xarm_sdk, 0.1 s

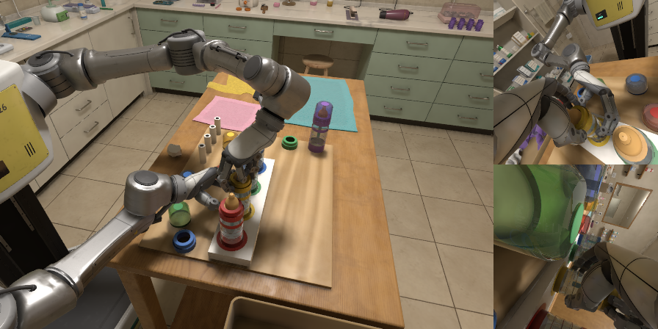R 674 146 931, 91 11 -39, -11 99 0, 47, tips 13 18 134, 26 81 136, 6 81 135, -11 82 131. L 680 145 1007, 0 0 -100, 55 83 0, 47, tips 13 -19 134, 26 -82 135, 7 -82 135, -11 -46 61. Base. Camera 858 -357 1499, -24 73 -64, 94 33 2
right.set_servo_cartesian([673.6, 146.1, 931.2, 179.6, 66.9, -173.8])
right.set_gripper_position(384)
right.move_thumb(13.2, 18.0, 134.0)
right.move_index(25.9, 80.7, 135.5)
right.move_middle(6.3, 81.5, 135.5)
right.move_ring(-10.6, 81.6, 131.2)
left.set_servo_cartesian([680.0, 145.3, 1007.1, 180.0, 0.1, 146.4])
left.set_gripper_position(386)
left.move_thumb(13.4, -18.7, 134.0)
left.move_index(25.8, -82.1, 135.4)
left.move_middle(6.8, -82.1, 135.0)
left.move_ring(-10.8, -46.4, 60.6)
base.move(0.0, 0.0, 0.0)

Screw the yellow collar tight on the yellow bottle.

right.set_servo_cartesian([673.5, 146.0, 931.0, 179.8, 66.9, -173.6])
right.set_gripper_position(265)
right.move_thumb(9.3, 41.1, 129.0)
right.move_index(24.9, 67.9, 133.3)
right.move_middle(6.0, 74.1, 134.1)
right.move_ring(-10.5, 78.6, 131.1)
left.set_servo_cartesian([679.8, 144.6, 1007.9, 180.1, 0.1, 146.3])
left.set_gripper_position(264)
left.move_thumb(13.3, -26.7, 133.0)
left.move_index(25.8, -78.0, 134.5)
left.move_middle(6.8, -78.1, 134.0)
base.move(0.0, 0.1, 0.0)
